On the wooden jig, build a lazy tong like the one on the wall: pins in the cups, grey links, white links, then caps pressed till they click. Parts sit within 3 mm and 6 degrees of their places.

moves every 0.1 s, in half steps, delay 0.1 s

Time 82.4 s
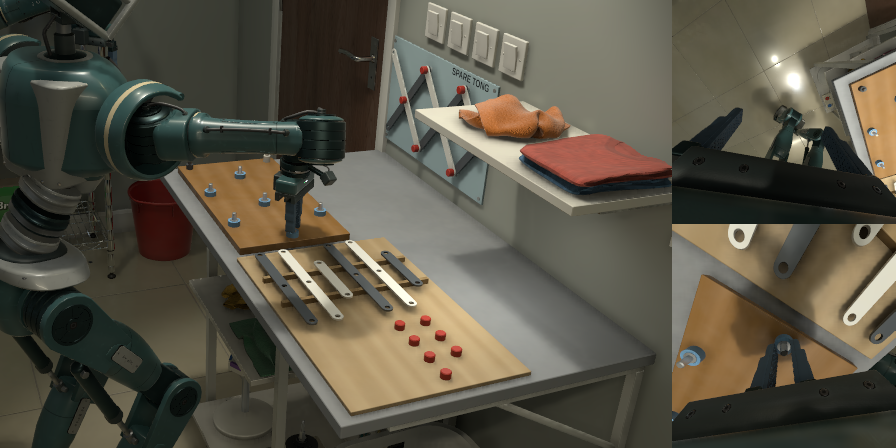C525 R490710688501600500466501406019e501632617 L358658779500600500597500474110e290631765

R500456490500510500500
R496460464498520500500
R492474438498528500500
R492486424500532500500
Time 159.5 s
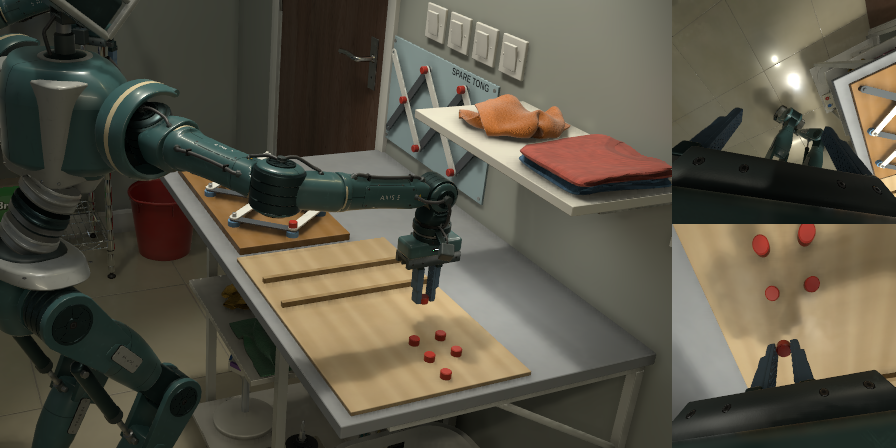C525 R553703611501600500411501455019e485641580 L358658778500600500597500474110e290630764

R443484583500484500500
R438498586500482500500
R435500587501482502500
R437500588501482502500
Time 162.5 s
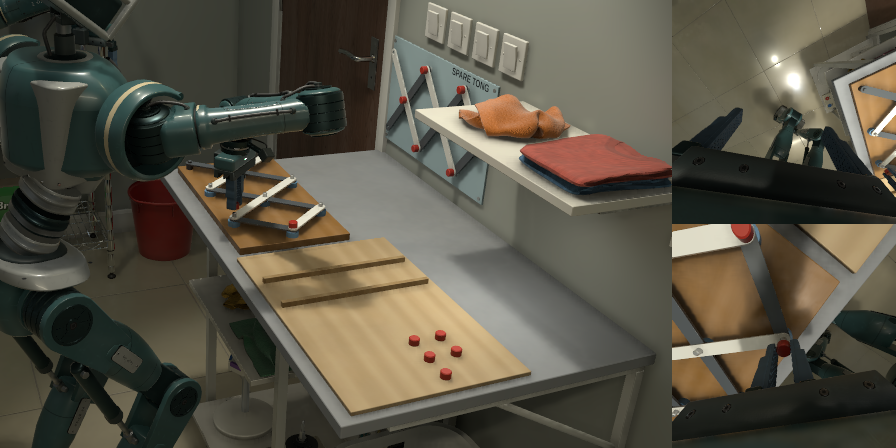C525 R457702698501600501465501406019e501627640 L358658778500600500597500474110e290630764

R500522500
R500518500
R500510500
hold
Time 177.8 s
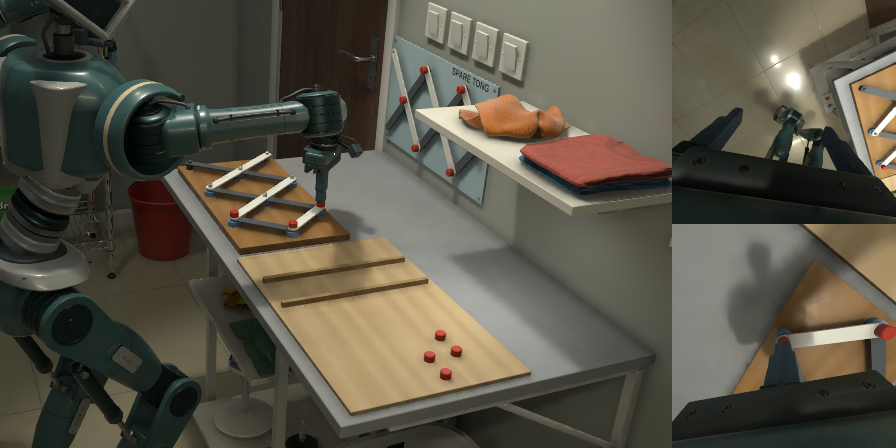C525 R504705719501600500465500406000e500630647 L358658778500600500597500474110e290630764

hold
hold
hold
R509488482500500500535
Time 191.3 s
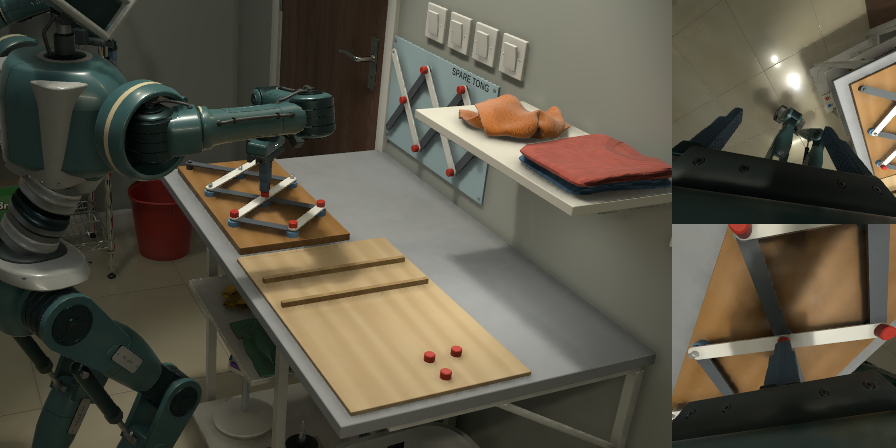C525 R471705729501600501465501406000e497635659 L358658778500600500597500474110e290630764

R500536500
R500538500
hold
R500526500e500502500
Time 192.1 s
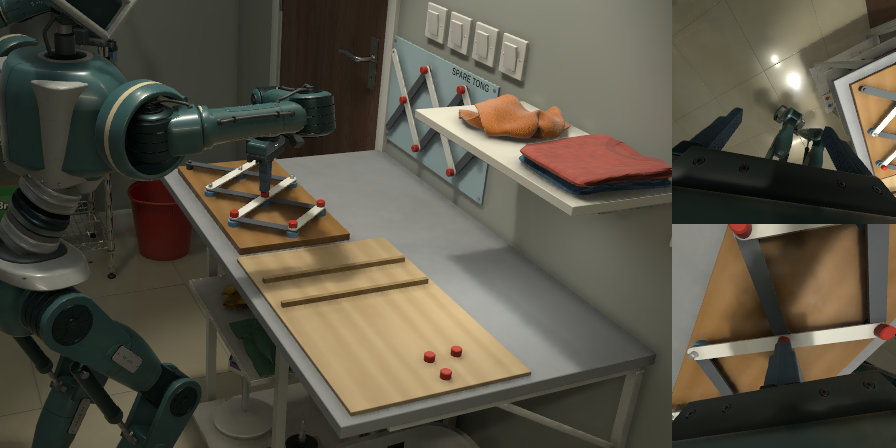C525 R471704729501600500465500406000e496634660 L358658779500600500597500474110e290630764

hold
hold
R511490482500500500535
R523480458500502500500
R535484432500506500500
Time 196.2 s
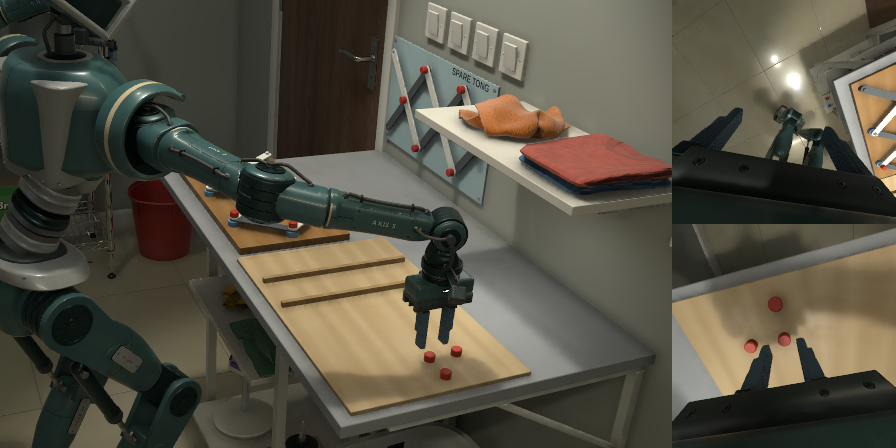C525 R555708576500600499409500458035e480642575 L358658778500600500597500474110e290630764

R500536502
R500528500
R500514500
R500504500
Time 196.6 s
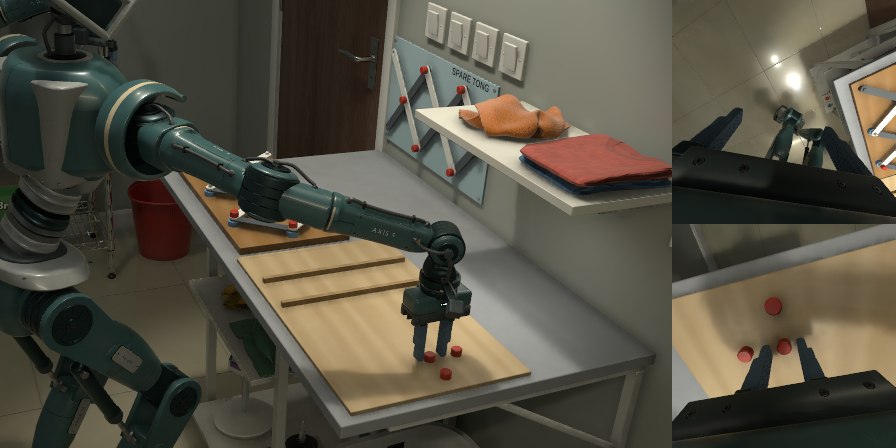C525 R555715576501600499409500458035e482642577 L358658778500600500597500474110e290630764

hold
hold
R500500500500500500465
hold
hold
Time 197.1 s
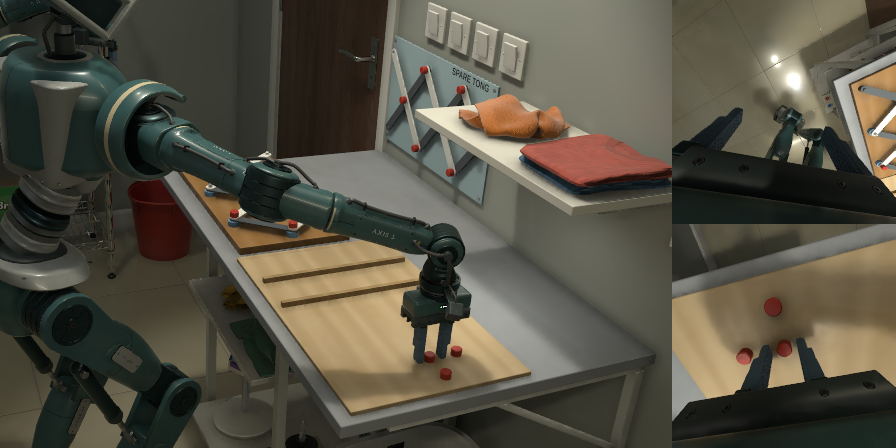C525 R555715576501600499409500458031e482642577 L358658778500600500597500474110e290630764

hold
hold
hold
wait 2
R500472502
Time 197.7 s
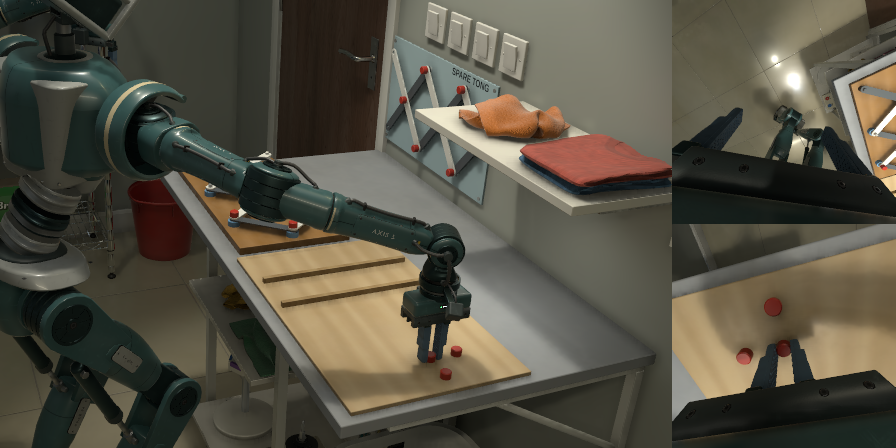C525 R555715576501600499409500458019e482642577 L358658778500600500597500474110e290630764

R496444507
R484432531500498500500
R471436559500494500500e473512475
R462458579500490502500e474514479
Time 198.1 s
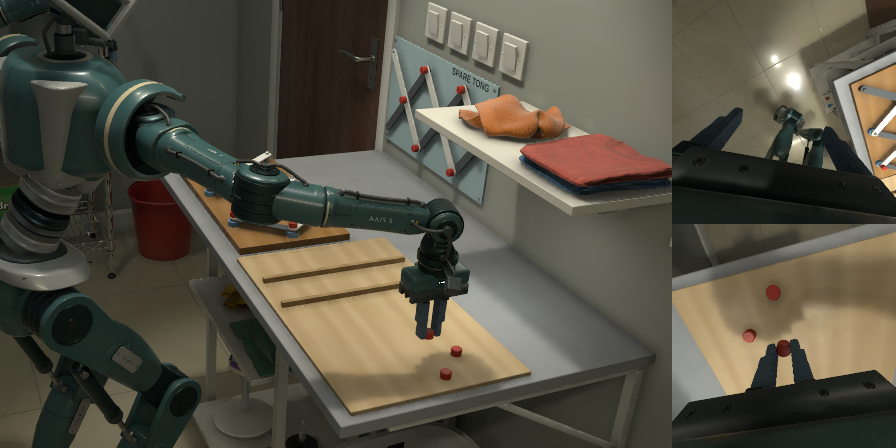C525 R553703581501600499410501457019e478642574 L358658778500600500597500474110e290630764

R455484590501488502500
R451496597501486502500
R449500599502486500500
R449502599502488500500
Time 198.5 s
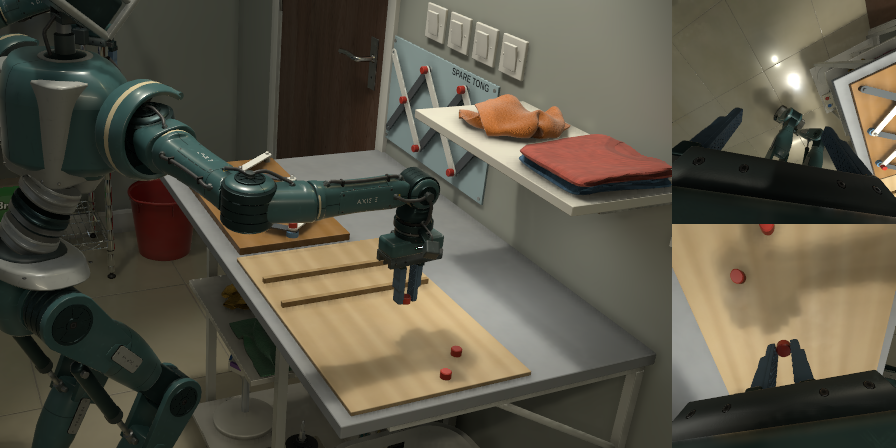C525 R543699600501600499414500449019e474644570 L358658778500600500597500474110e290630764

R451502597501488502500
R452502595501486502500
R450502595502486500500e519500517
R448500596500488500500e522500520
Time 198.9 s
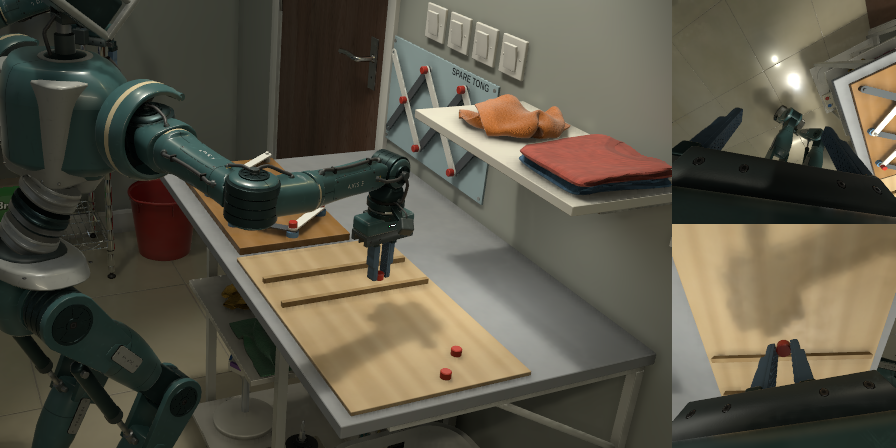C525 R532700622501600500420500440019e475643571 L358658779500600500597500474110e290630764

R448500594500488500500
R449500592501486502500
R449500592501486502500
R447500590500488500500
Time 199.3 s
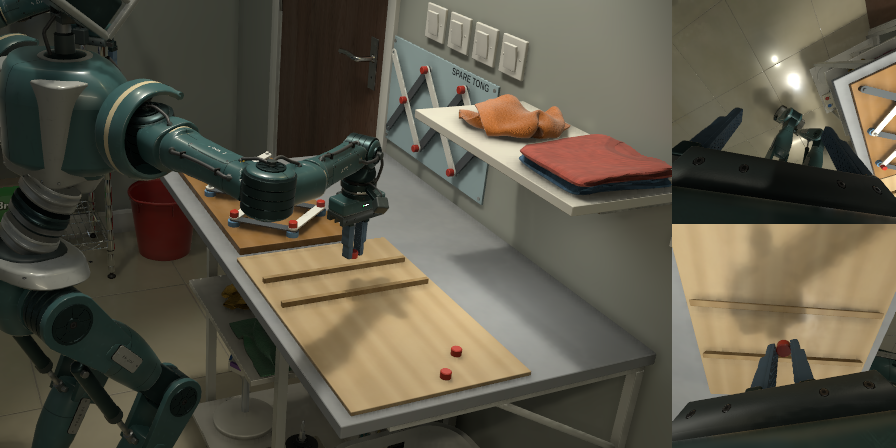C525 R520700643501600500426500433019e481641577 L358658778500600500597500474110e290630764

R445500591500488500500
R445500591502486500500
R445500591502486500500
R443500591500488500500
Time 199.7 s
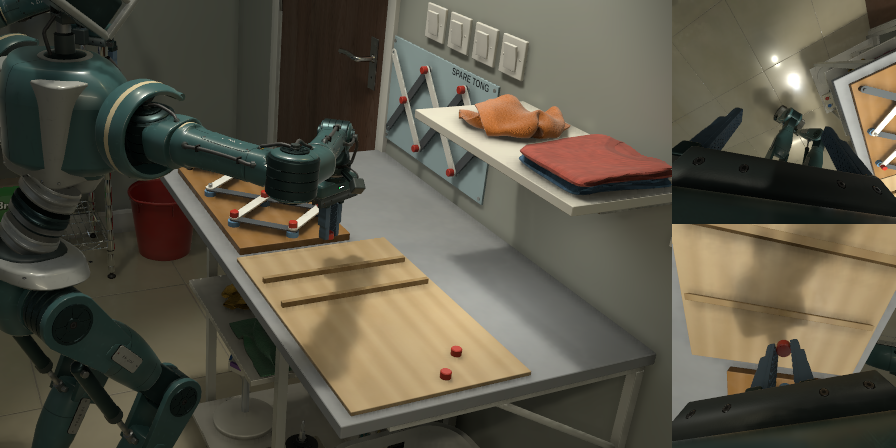C525 R508700663501600500433501425019e490638588 L358658778500600500597500474110e290630764

R441500589500488500500e537478583
R439500588501486502500
R440498586502486500500
R436500585500488500500
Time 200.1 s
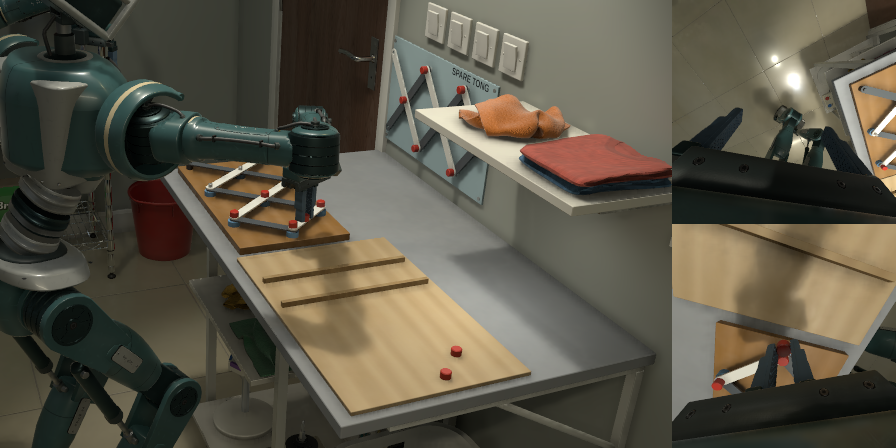C525 R494700683501600500441500419019e499634606 L358658779500600500597500474110e290630764

R436500583500488500500
R433500580502488500500
R431500578502488500500e501490597
R428500575500486500500e494488601
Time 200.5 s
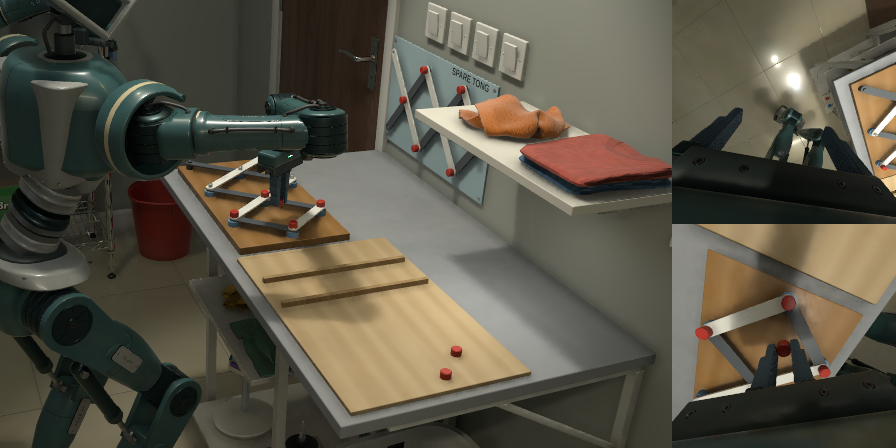C525 R479700702501600500449501414019e502632628 L358658778500600500597500474110e290630764

R424500574500486500500e488494598
R421500571502488500500e481498596
R421500569502488500500e473498594
R419500569500486500500e464500596
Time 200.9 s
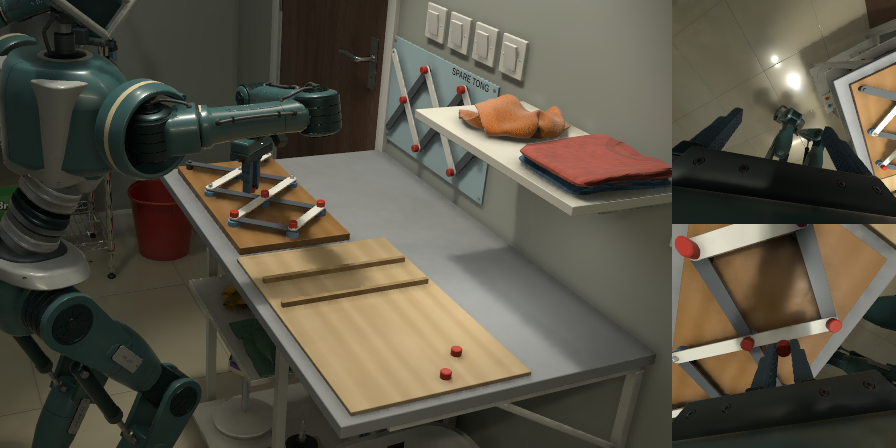C525 R462700718501600500458501409019e499631651 L358658778500600500597500474110e290630764

R422500567500488500500e459502591
R422502567502492500500e454504586
R429506563502494500500
R448512545
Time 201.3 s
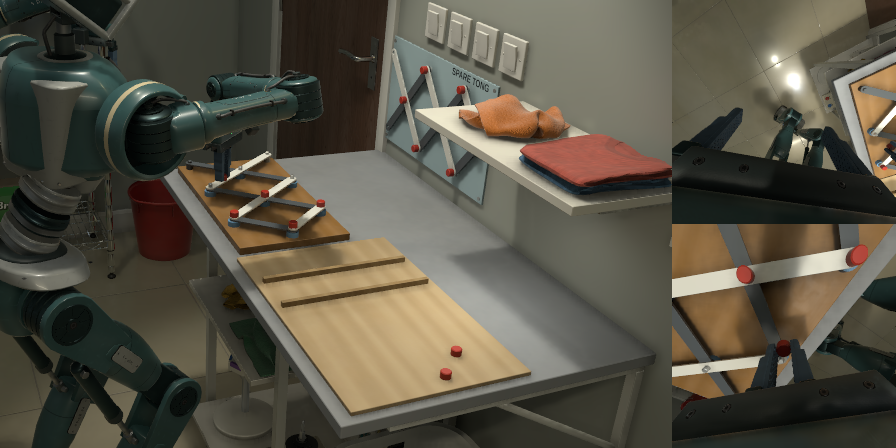C525 R444700733501600500465501406019e490631672 L358658779500600500597500474110e290630764

R469516525
R487512511
hold
hold
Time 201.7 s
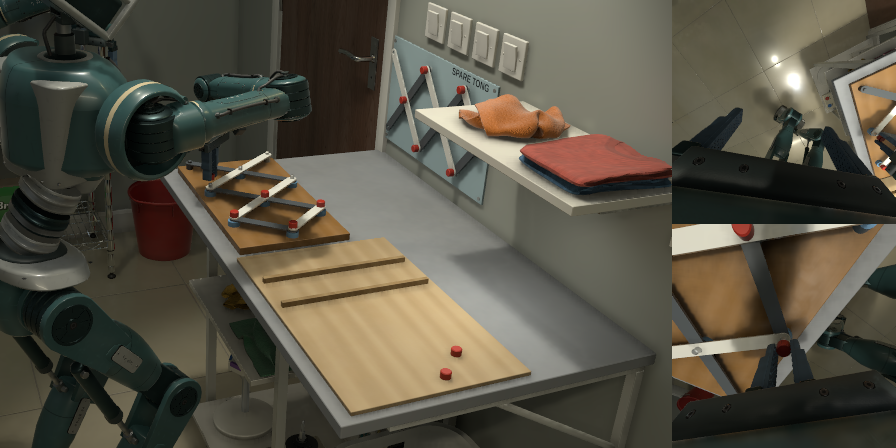C525 R438703738501600501466501406019e484633680 L358658778500600500597500474110e290630764

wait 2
R502508500500502500500
R502518500
R500522500
R500518500
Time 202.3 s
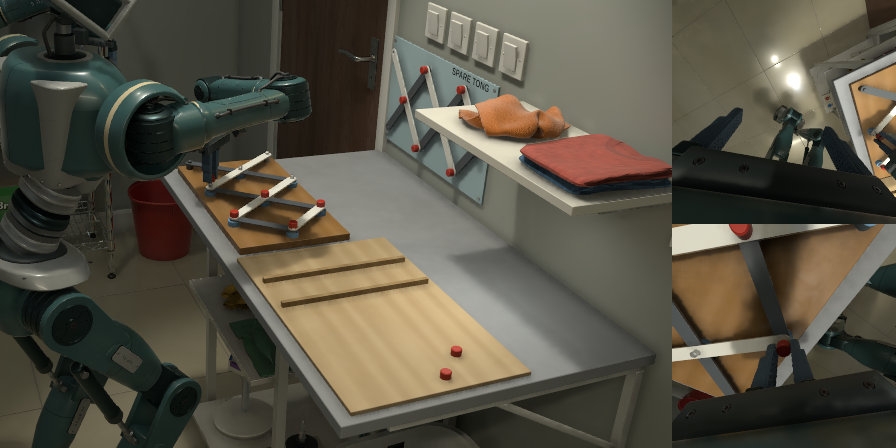C525 R438705738501600501465501406019e484634680 L358658778500600500597500474110e290630764

R500510500
hold
hold
hold
R500500500500500500510
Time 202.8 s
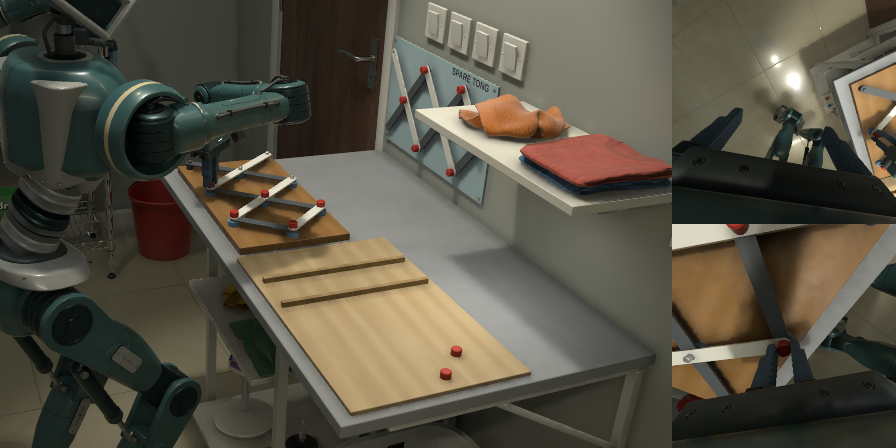C525 R438707738501600501465501406019e484636680 L358658778500600500597500474110e290630764

hold
hold
hold
R500492500
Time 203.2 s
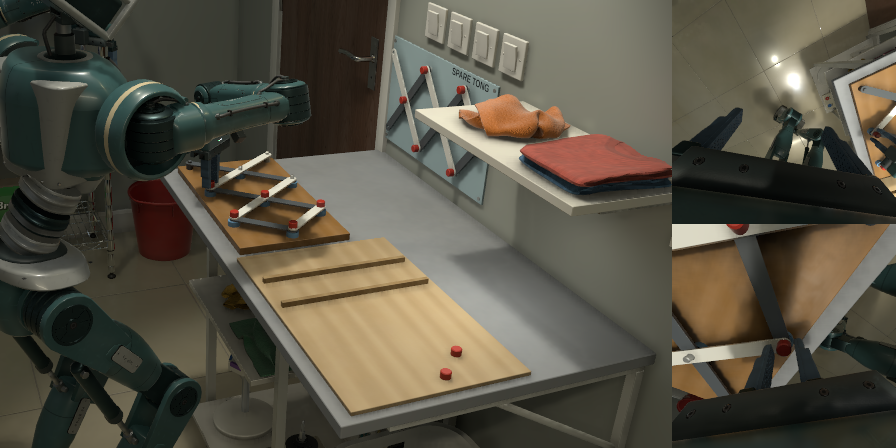C525 R438707738501600501465501406029e484636680 L358658778500600500597500474110e290630764

R500480500
R500478500500500500471
R500488500
hold
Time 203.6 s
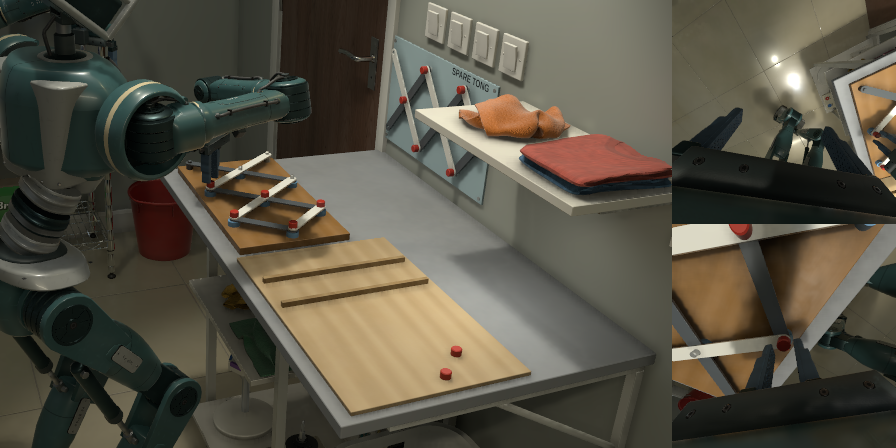C525 R438704738501600501465501406023e484634680 L358658778500600500597500474110e290630764

hold
hold
hold
R500504500
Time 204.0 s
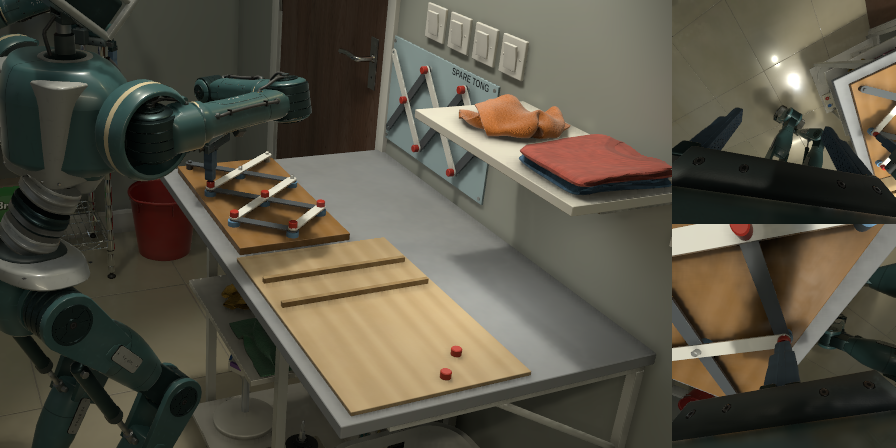C525 R438703738501600501465501406000e484634680 L358658778500600500597500474110e290630764

R500512500
R500520500
R500524500
R500530498e497512505
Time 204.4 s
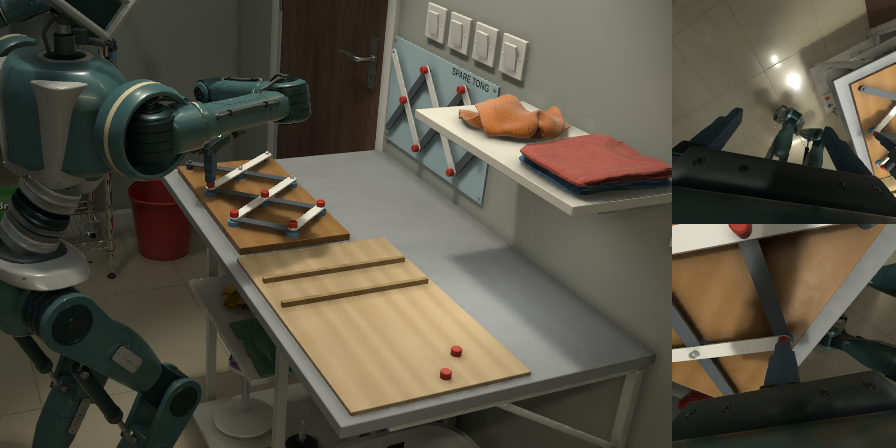C525 R438705738501600501465502406000e484635680 L358658778500600500597500474110e290630764

R500534498e497508503
R500538498e497512503
Re500520502
R500526498
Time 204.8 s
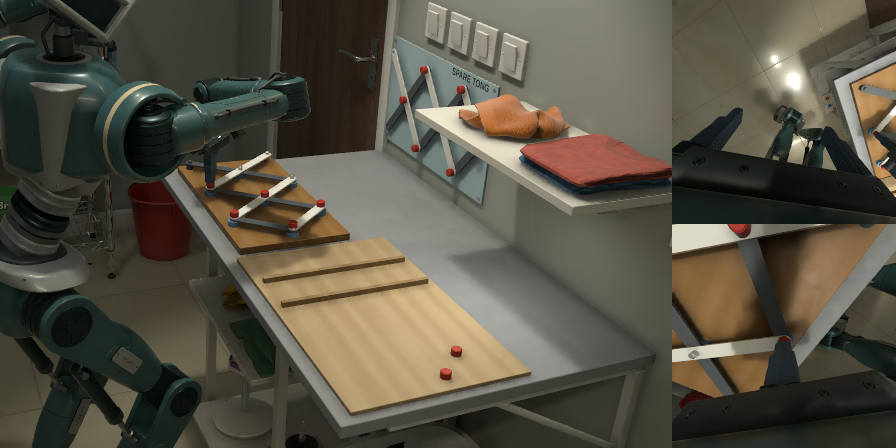C525 R438705738501600502465502406000e484634680 L358658778500600500597500474110e290630764

R500506498
R500496498
R500494500
hold
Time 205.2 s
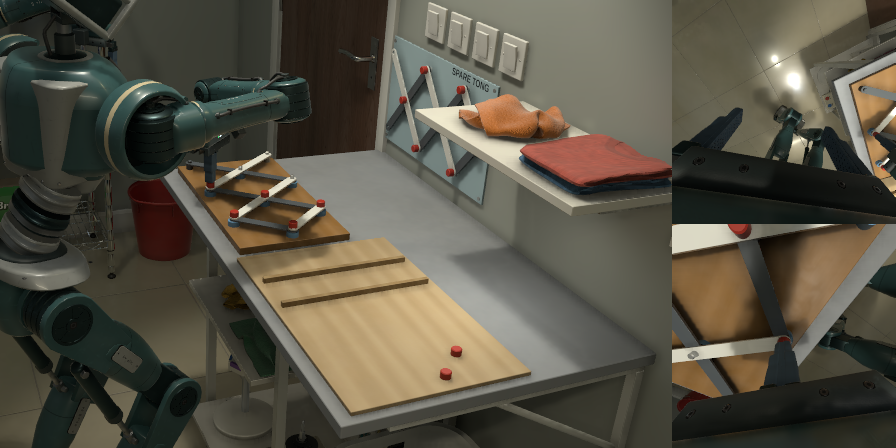C525 R438705738501600501465501406000e484634680 L358658779500600499597500474110e290630764

hold
hold
R516490485500500500535
R532480469
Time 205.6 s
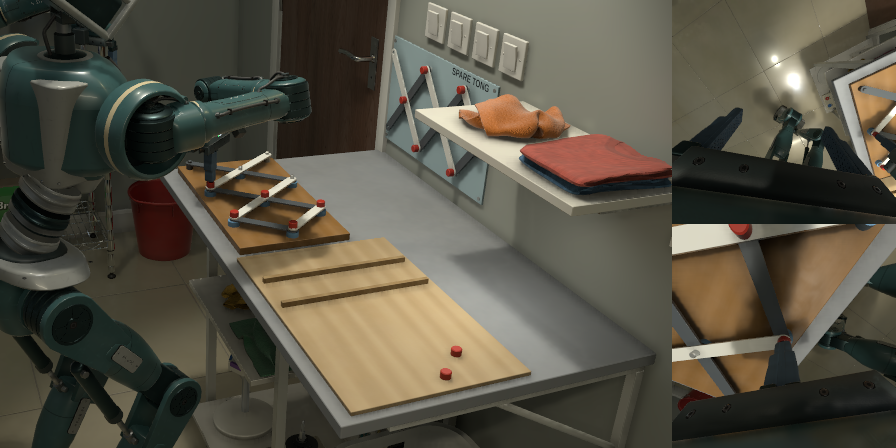C525 R438704738501600501465501406000e484634680 L358658779500600500597500474110e290630764

R553484451500504500500
R569494437500506500500e548490421
R575500428500510500500e547488411
R573500427498512500500
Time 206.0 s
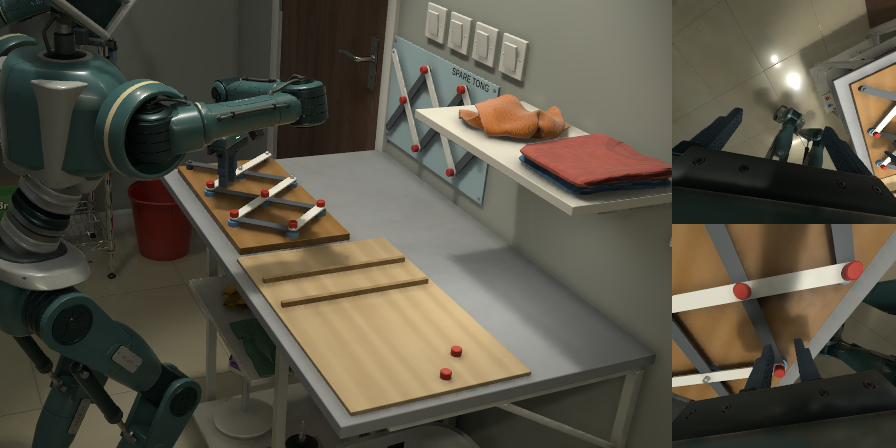C525 R451701726501600501462501407034e492632667 L358658778500600500597500474110e290630764

R573500427498512501500
R573500427500512502500
R574500425500514500500
R572500425498514500500
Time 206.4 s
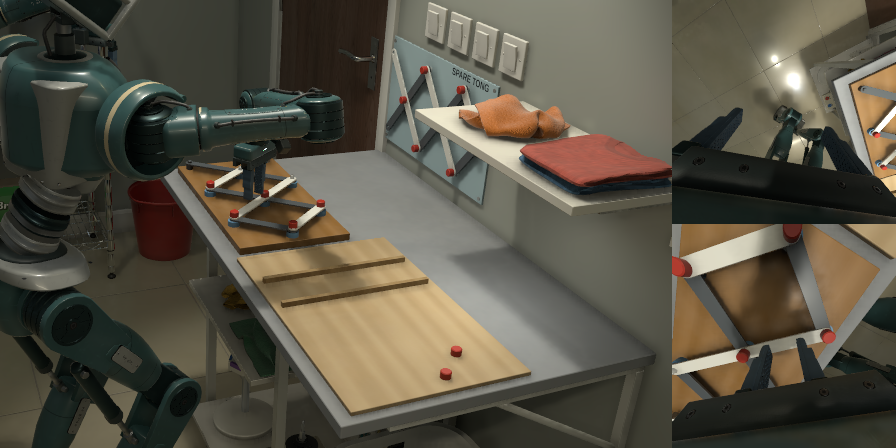C525 R468701709500600501453501412035e501632646 L358658778500600500597500474110e290630764

R570500426498512500500e505502404
R568500426498512500500e497498403
R568500424500512500500e490506407
R568500424500512500500e484510405
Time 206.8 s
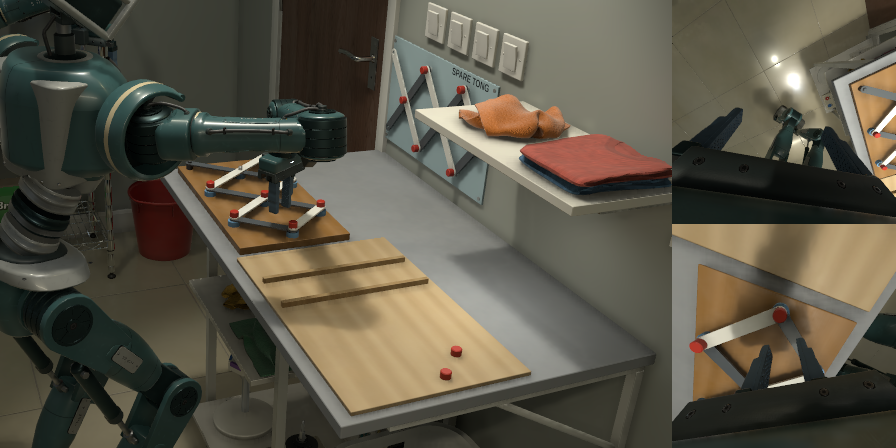C525 R484701693500600501445500417035e502632623 L358659778500600500597500474110e290630764

R569502422500512498500
R567502420498514500500
R567498420498514500500
R567500422500512500500
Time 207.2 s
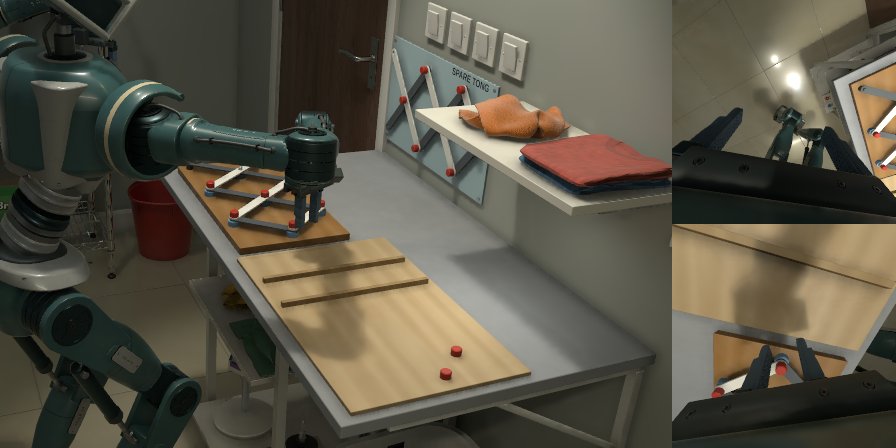C525 R499701675500600500437500423035e497635602 L358658778500600500597500474110e290630764

R565500419500512500500
R563500419498514500500
R563500419499514498500
R563500419499512498500
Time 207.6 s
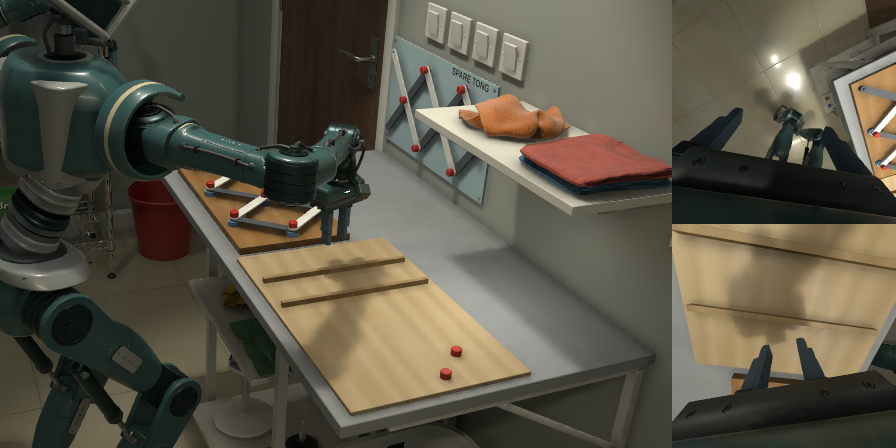C525 R514701657500600500429500429035e490639587 L358658778500600500597500474110e290630764

R561502418500512500500
R562502416500514500500
R562500416498514500500
R560500416498512500500
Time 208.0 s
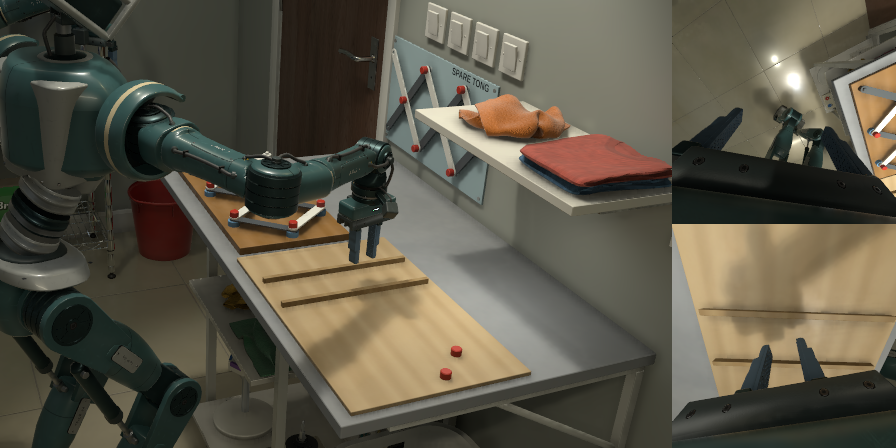C525 R528701638500600500422500437035e483641578 L358658778500600500597500474110e290630764

R560500416500512500500
R560500416500512500500e490508491
R560500414499512498500
R560500414499514498500
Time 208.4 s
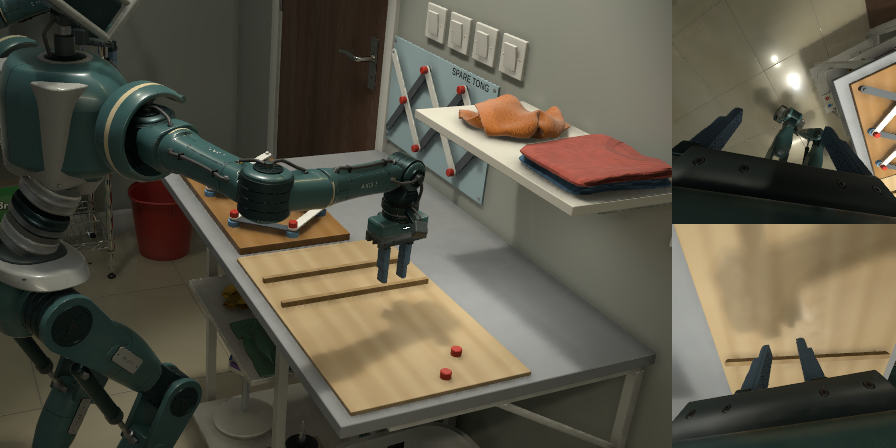C525 R542701619500600500417500444035e480642575 L358658778500600500597500474110e290630764

R560500414498514500500
R562500414498512500500
R561500418500512498500
R559502418500512498500
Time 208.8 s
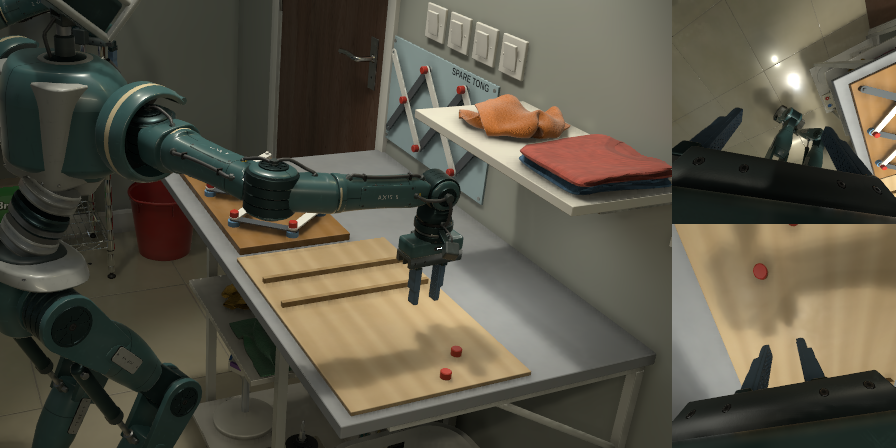C525 R555701600500600500412500453035e482641578 L358658779500600500597500474110e290630764

R551508428498508500500e537488544
R543514441498504500500e541490553
R537518451e541498559
R524526471e529508548
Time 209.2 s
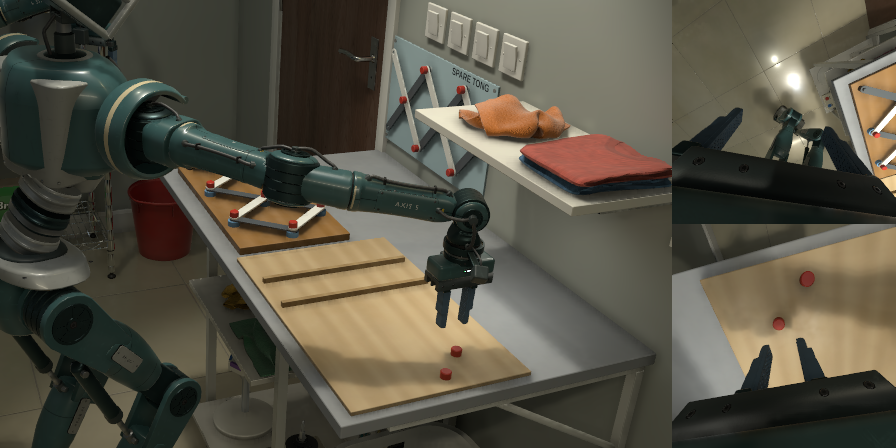C525 R565703584499600500409500458035e490639587 L358658778500600500597500474110e290630764

R513528489499500498500e518510529
R505516495
hold
hold
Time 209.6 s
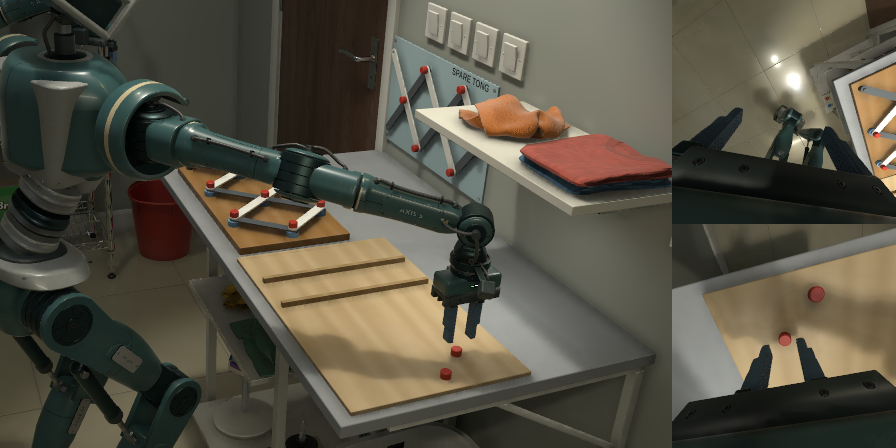C525 R568708581501600500409500458035e494641595 L358658779500600500597500474110e290630764

hold
hold
R500518500
R498534500
R498536500
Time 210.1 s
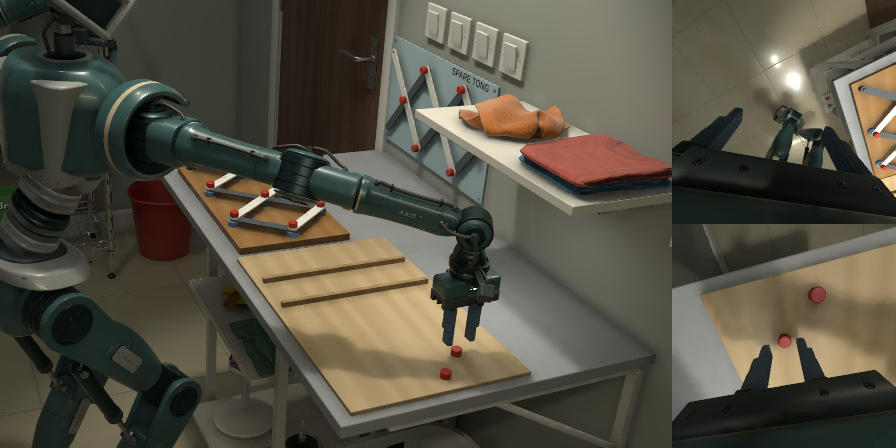C525 R567710581501600500409500458035e494642595 L358658779500600500597500474110e290630764

R500528500
R500516500
hold
hold
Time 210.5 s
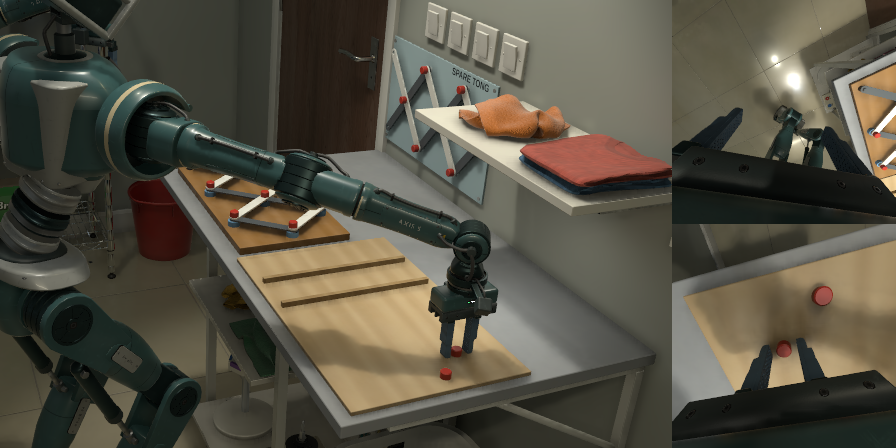C525 R567715581501600500409500458035e495644597 L358658779500600500597500474110e290630764

hold
R500500500500500500465
hold
hold
hold
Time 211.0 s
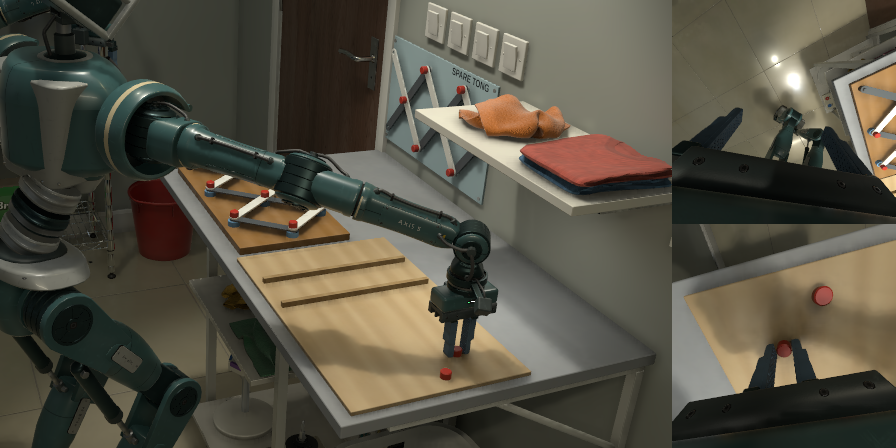C525 R567715581501600500409500458020e495644597 L358658778500600500597500474110e290630764

hold
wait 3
R500472502
R498446508
R488440526501498502500
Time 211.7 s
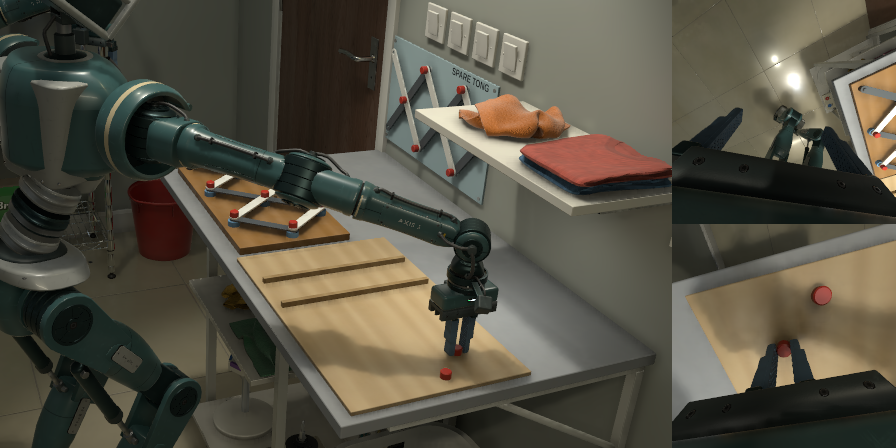C525 R567713582501600499409500458019e494643596 L358658778500600500597500474110e290630764

R478446546500496502500
R472460563500492500500
R464478582500490500500
R457492592500488500500
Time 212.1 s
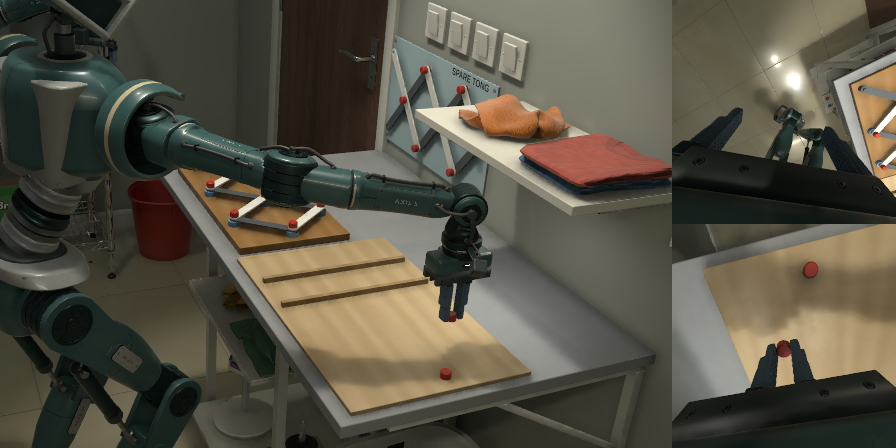C525 R563701591500600500411500455019e488639585 L358658778500600500597500474110e290630764

R456498594502486500500
R456502596501486502500
R456502596501486502500
R456502594501488502500
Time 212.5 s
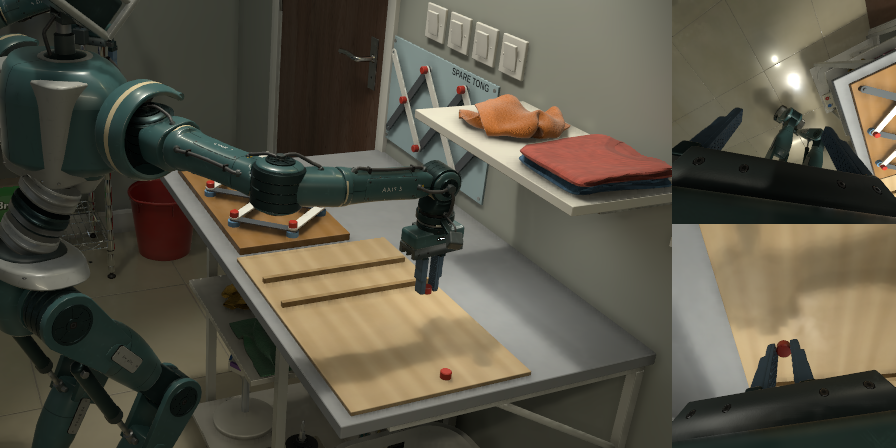C525 R554700612501600499415501447019e485640581 L358658778500600500597500474110e290630764

R456502594500488502500
R456500594500486500500
R456500594502486500500
R457500592501488502500
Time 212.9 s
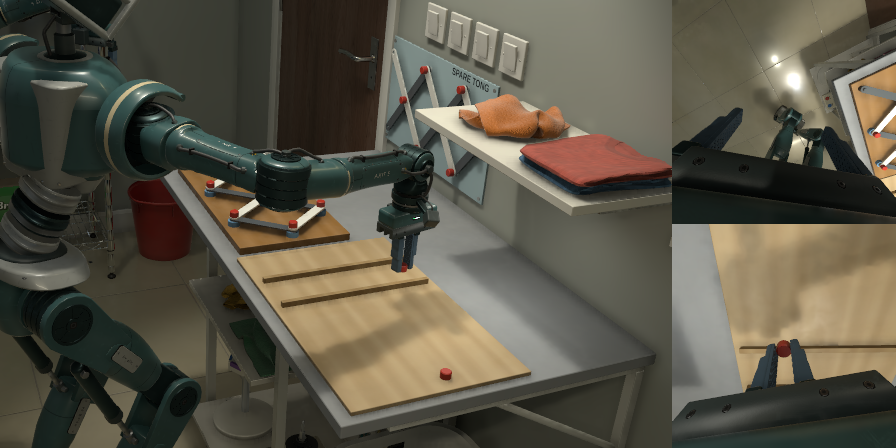C525 R544700633501600499421500438019e487639583 L358658779500600500597500474110e290630764

R456502594500488502500e525486539 Le500500498
R459500593500488500500
R458498595502486500500
R457502592500486500500
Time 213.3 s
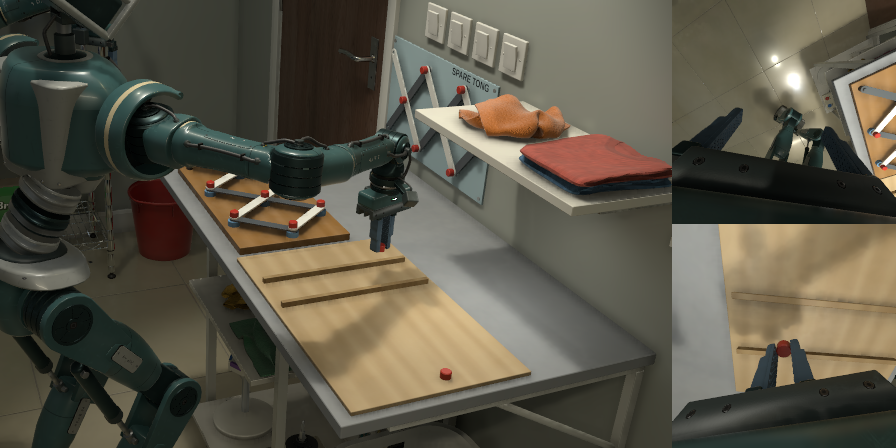C525 R534700654501600499427500431019e493637592 L358658778500600500597500474110e290630764

R458500595500488500500
R459500593502488500500e525484566
R457500592502488500500e522484569
R459498593500486500500e519488573
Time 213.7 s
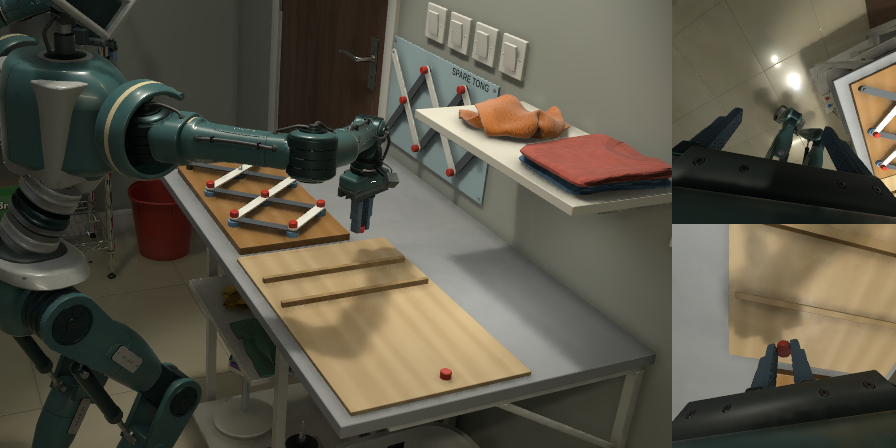C525 R525700675500600499435500424019e498634605 L358658779500600500597500474110e290630764

R459500593500486500500e516490578
R459500593500488500500e511488581
R459500591500488500500
R458500595502488500500
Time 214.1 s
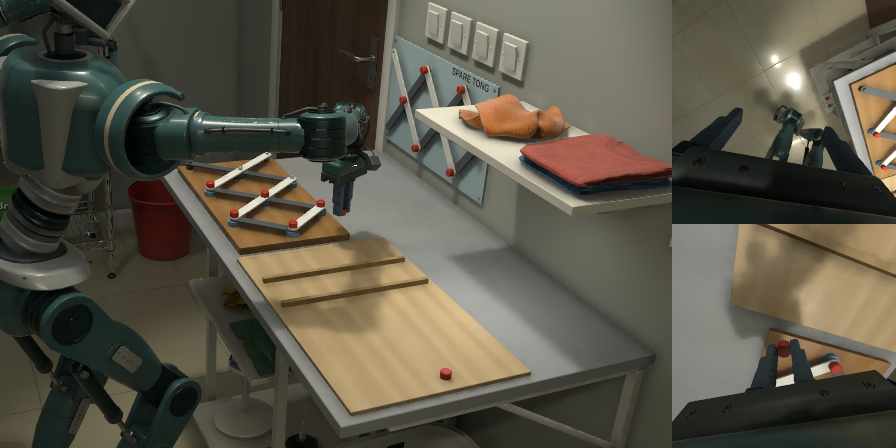C525 R515700696501600499443500418019e502631623 L358658778500600500597500474110e290630764

R458500595502488500500
R459500593500486500500
R459500593500486500500e484498591
R458500595502488500500e478498591
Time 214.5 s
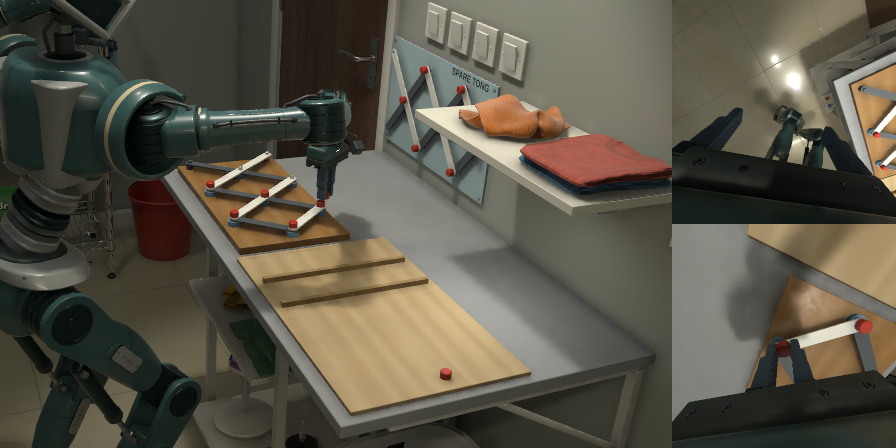C525 R505700717500600499451499413019e501631643 L358658778500600500597500474110e290630764

R458498595502488500500e471504592
R458500595500486500500e463508592
R458500595500486498500e456512594
R459502591502490499500e452514587
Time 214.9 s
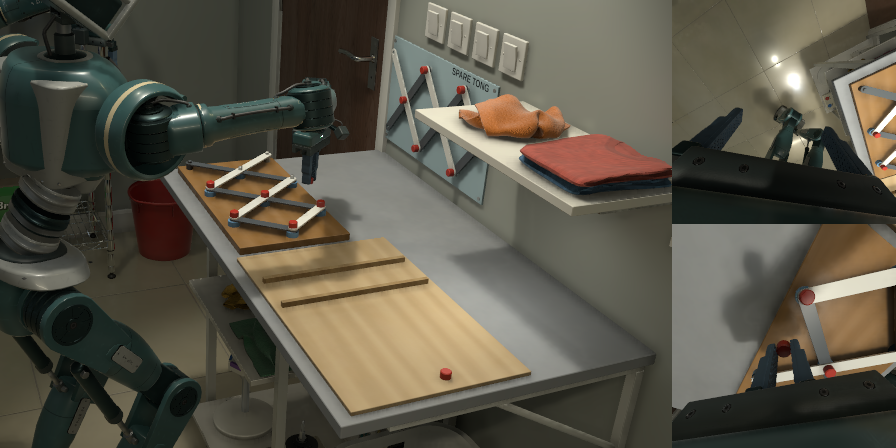C525 R496700738500600499460499408019e494632664 L358658778500600500597500474110e290630764

R462504587e443512583
R471510569500498500500
R481514543
R491514520
